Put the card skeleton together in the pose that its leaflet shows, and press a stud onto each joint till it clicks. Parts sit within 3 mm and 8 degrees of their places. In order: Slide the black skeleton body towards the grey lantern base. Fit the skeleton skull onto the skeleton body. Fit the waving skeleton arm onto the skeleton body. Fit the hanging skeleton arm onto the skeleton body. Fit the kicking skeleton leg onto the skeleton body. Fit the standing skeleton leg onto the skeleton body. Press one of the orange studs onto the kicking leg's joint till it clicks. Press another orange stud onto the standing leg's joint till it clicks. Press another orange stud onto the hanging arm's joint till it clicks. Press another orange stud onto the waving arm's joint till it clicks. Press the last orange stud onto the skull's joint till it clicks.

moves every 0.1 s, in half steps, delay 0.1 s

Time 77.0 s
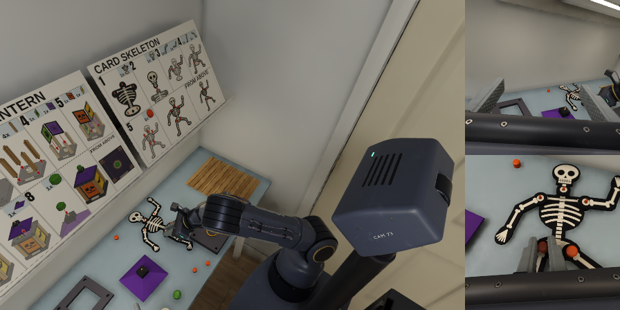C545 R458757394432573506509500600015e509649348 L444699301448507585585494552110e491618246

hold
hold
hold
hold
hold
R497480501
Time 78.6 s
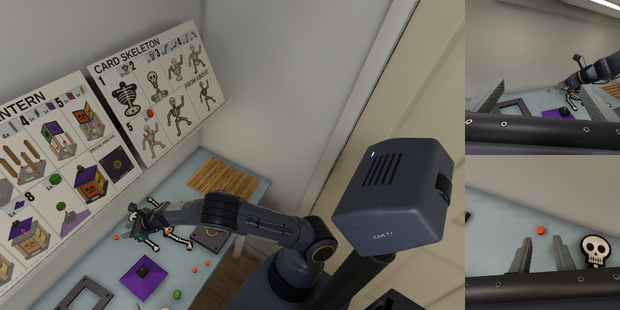C545 R417748387427568507508498600030e506653354 L444699301448507585585494552110e491618246

R464518502496502502500
R485512502
hold
R502498501
hold
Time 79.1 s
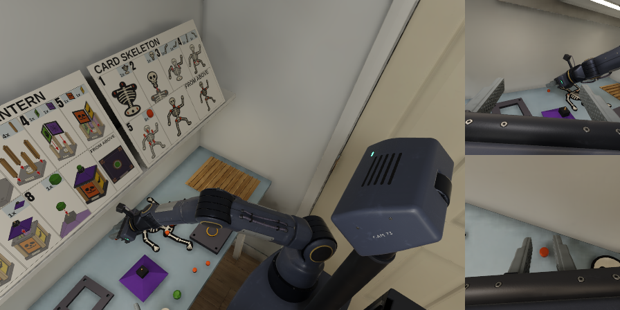C545 R410751387426567507509500600030e504657358 L445699301448507585585494552110e491618246

R502502501
R503516499
R503530499e489530484
R502532501
R502526501
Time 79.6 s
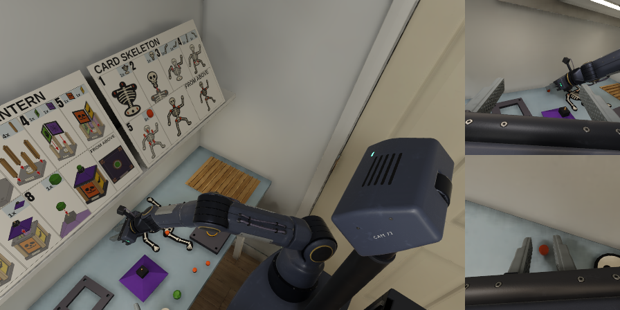C545 R410756387426567507509500600030e502662356 L444699301448507585585494552110e491618246

R503514502
hold
hold
R503498499
R503498499499500502470
hold
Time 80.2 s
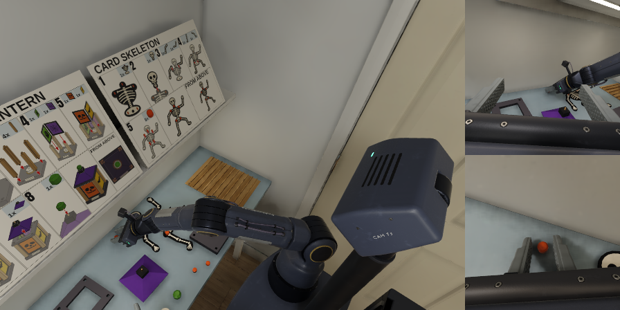C545 R410758387426567507509500600030e501664355 L444699301448507585585494552110e491618246

hold
hold
hold
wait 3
R510482499500502500500
R523466500500506500500
